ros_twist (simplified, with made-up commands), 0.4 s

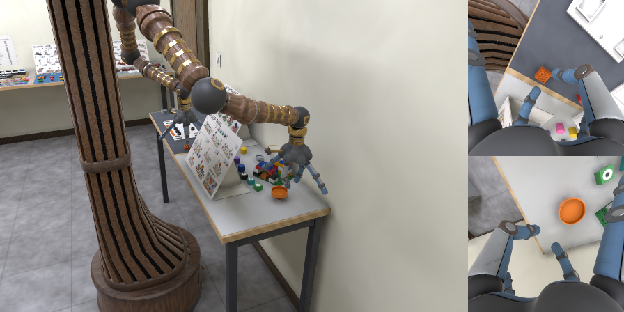R 574 -513 127, 0 0 -100, 90 43 0, 41, tips 0 -30 179, 146 0 158, 0 30 179, -145 0 158. L 327 218 60, 0 0 -100, 18 98 0, 40, tips 0 30 179, 146 0 157, 0 -30 178, -146 0 157. Base. Camera -115 -1546 864, 34 82 -45, 92 -38 0

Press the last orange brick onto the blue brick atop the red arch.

right_twist: {linear: {x: -0.012, y: -0.260, z: 0.003}, angular: {x: 0.00, y: 0.00, z: 0.00}}
right_gripper: {position: 0.041}
right_thumb: {thumb_x: 0.000, thumb_y: 0.000, thumb_z: 0.000}
right_index: {index_x: 0.000, index_y: 0.000, index_z: 0.000}
right_middle: {middle_x: 0.000, middle_y: 0.000, middle_z: 0.000}
right_ring: {ring_x: 0.000, ring_y: 0.000, ring_z: 0.000}
left_twist: {linear: {x: -0.010, y: -0.020, z: -0.002}, angular: {x: 0.01, y: -0.01, z: 0.04}}
left_gripper: {position: 0.041}
left_thumb: {thumb_x: 0.000, thumb_y: 0.000, thumb_z: 0.000}
left_index: {index_x: 0.000, index_y: 0.000, index_z: 0.000}
left_middle: {middle_x: 0.000, middle_y: 0.000, middle_z: 0.000}
left_ring: {ring_x: 0.000, ring_y: 0.000, ring_z: 0.000}
cmd_vel: {linear: {x: 0.000, y: 0.000}, angular: {z: 0.000}}
